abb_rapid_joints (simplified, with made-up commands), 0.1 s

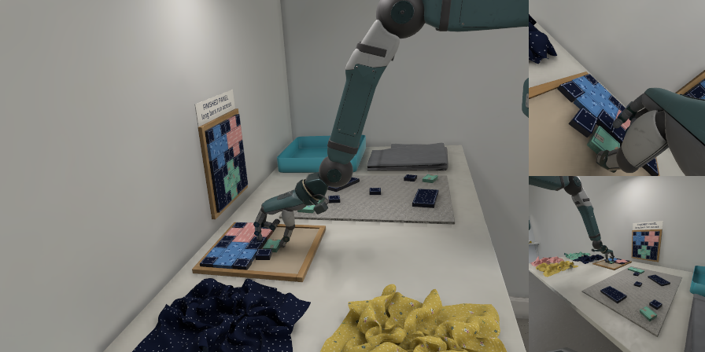R joints 17 76 86 -35 1, 689 -171 34, 27 -7 -96, 92 -29 28, 26, tips 15 18 125, 15 75 125, 6 43 74. Torso joints 796. Base. Camera 685 837 518, 0 -95 -30, -99 3 -10
MoveAbsJ [16.6,75.7,86.0,-34.7,0.9], v10, fine, tool0;
g_MoveTo 26.3;
Set_thumb [14.7,18.0,124.6];
Set_index [15.4,75.3,125.5];
Set_middle [5.9,43.2,74.3];
Set_torso [795.8];
Set_base [0.0,0.0,0.0];

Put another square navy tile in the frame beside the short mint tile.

MoveAbsJ [16.6,76.1,84.6,-33.8,0.8], v60, fine, tool0;
g_MoveTo 26.5;
Set_thumb [14.8,17.8,124.7];
Set_index [15.4,75.6,125.4];
Set_middle [5.9,43.3,74.0];
